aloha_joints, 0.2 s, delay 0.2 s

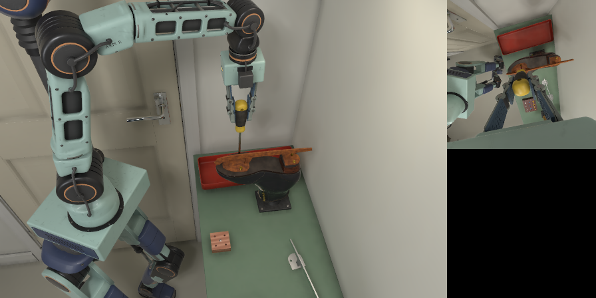R joints -35 7 10 93 -1 79 -74, 341 299 1206, 1 1 -100, 87 49 1, 32. Torso joints 387. Base. Camera 542 -382 1891, -22 61 -76, 94 34 0
[-0.603, 0.122, 0.181, 1.632, -0.025, 1.376, -1.291, 0.23, 0.387, 0.000, 0.000, 0.000]

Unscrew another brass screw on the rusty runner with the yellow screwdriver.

[-0.631, 0.176, 0.141, 1.554, -0.033, 1.382, -0.711, 0.00, 0.387, 0.000, 0.000, 0.000]
